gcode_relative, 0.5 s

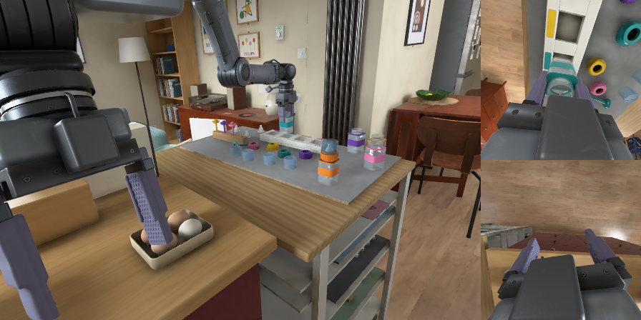R 385 -342 279, 33 -9 -94, -2 -100 9, 94. L 73 739 126, 0 0 -100, -23 -97 0, 51. Base. Camera 588 -433 436, -52 77 -37, 84 53 -7

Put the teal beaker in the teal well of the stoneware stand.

T2 G91 G1 X2.6 Y-3.4 Z-19.1 A0.0 B0.0 C0.0 S46.0
